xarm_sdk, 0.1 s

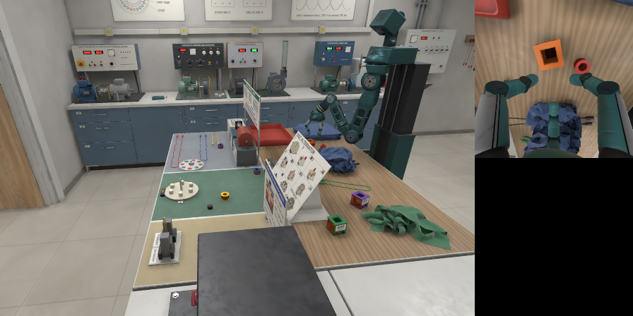R 289 -205 123, 1 2 -100, -90 44 0, 60, tips 0 -38 152, 33 19 152, -33 19 153. Base. Camera 1030 1432 752, -12 -90 -42, -99 13 -1
arm.set_servo_cartesian([288.6, -205.2, 123.3, -179.8, 1.1, -116.2])
arm.set_gripper_position(345)
arm.move_thumb(0.0, -38.4, 152.1)
arm.move_index(33.2, 19.1, 152.3)
arm.move_middle(-33.1, 19.1, 152.6)
base.move(0.0, 0.0, 0.0)

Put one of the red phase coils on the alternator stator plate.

arm.set_servo_cartesian([255.2, -217.5, 105.6, -180.0, 0.4, -126.2])
arm.set_gripper_position(348)
arm.move_thumb(0.0, -38.5, 152.1)
arm.move_index(33.3, 19.0, 152.3)
arm.move_middle(-33.8, 19.2, 152.6)
